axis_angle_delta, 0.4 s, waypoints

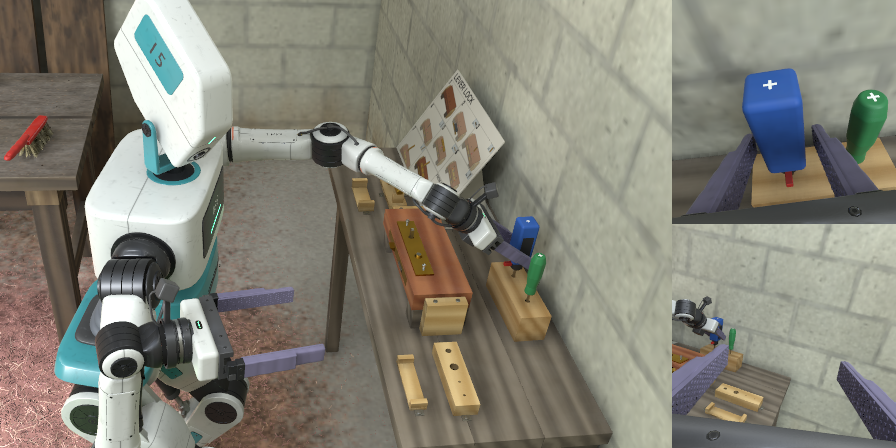R 352 -388 1181, 91 41 -7, 41 -91 6, 128. L 808 139 960, 80 19 -57, 23 -97 0, 65. Base. Camera 399 -1190 1944, -1 81 -58, 100 6 7

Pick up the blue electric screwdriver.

right position: 0.0 0.0 0.0
left position: -0.1 0.1 0.1; rotation: 0.07 0.68 -0.73 0.8; gripper: 0.1
base: 0.0 0.0 0.0
